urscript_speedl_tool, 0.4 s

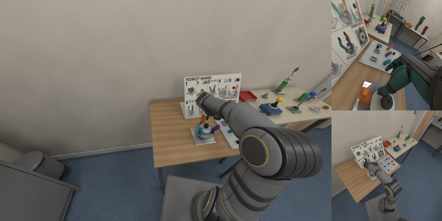R 282 506 427, 0 96 27, 99 3 -12, 32, tips 5 6 103, 12 66 105, 5 36 63. Base. Head 9 46. Camera 635, 0 72 70, 100 0 0

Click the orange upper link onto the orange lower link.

speedl(in_tool([0.094, 0.131, 0.041, 0.15, 0.81, -0.33]), a=5)
rq_move(177)
set_thumb([0.006, 0.001, 0.000])
set_index([0.000, 0.000, 0.000])
set_middle([0.000, 0.000, 0.000])
set_base([0.000, -0.001, -0.001])
set_head([0.00, 0.00])
